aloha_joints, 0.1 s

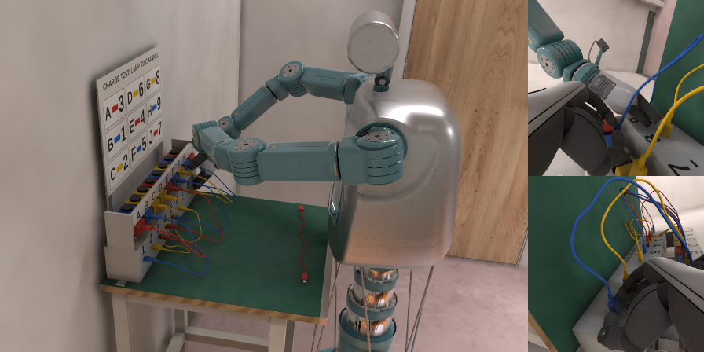R joints 97 38 -132 71 -3 22 41, 607 -223 51, 55 2 -84, -8 100 -3, 10, tips 17 29 107, 18 65 108, 6 43 74. L joints 83 -5 -88 53 85 -36 -60, 594 -162 148, 56 -12 -82, 22 98 0, 2, tips 18 -37 105, 18 -63 108, 6 -44 63. Torso joints 318. Base. Camera 155 1277 847, 13 -89 -43, -98 -17 5
[1.452, -0.096, -1.527, 0.927, 1.478, -0.634, -1.047, 0.02, 0.018, -0.037, 0.105, 0.018, -0.063, 0.108, 0.006, -0.044, 0.063, 1.686, 0.656, -2.306, 1.247, -0.057, 0.386, 0.710, 0.10, 0.017, 0.029, 0.107, 0.018, 0.065, 0.108, 0.006, 0.043, 0.074, 0.318, 0.000, 0.000, 0.000]

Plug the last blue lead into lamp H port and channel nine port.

[1.471, -0.076, -1.572, 0.980, 1.478, -0.610, -0.990, 0.00, 0.020, -0.050, 0.097, 0.021, -0.048, 0.099, 0.006, -0.044, 0.063, 1.688, 0.658, -2.307, 1.252, -0.058, 0.383, 0.710, 0.10, 0.017, 0.029, 0.107, 0.017, 0.064, 0.108, 0.006, 0.043, 0.074, 0.318, 0.000, 0.000, 0.000]
